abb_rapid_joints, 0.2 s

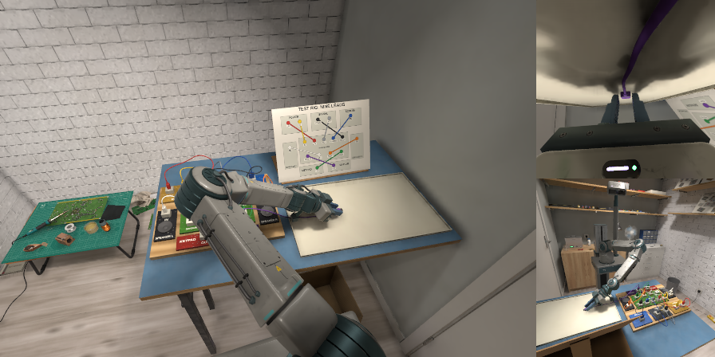R joints -29 76 -55 109 -15 11 -71, 526 -288 822, 4 -82 -56, 100 5 1, 23. Torso joints 534. Base. Head -16 43. Camera 3 127 1551, 70 -20 -68, -28 -96 0
MoveAbsJ [-29.0,75.5,-55.1,108.6,-14.8,11.3,-71.1], vmax, fine, tool0;
g_MoveTo 22.9;
Set_torso [533.5];
Set_base [0.0,0.0,0.0];
Set_head [-16.1,42.8];

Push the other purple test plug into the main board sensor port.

MoveAbsJ [-28.9,76.1,-54.9,108.3,-14.7,11.1,-70.8], vmax, fine, tool0;
Set_base [-0.1,0.1,0.0];
